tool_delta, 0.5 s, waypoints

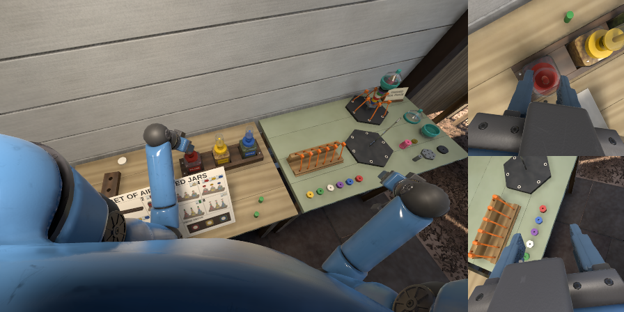R 515 570 235, 46 74 48, 71 1 -70, 68. L -199 671 440, 16 90 41, 93 0 -36, 36. Base. Camera 887, 0 86 51, 100 0 0

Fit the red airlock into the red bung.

R499501499500500500501 L500500498500499500513 B500500500
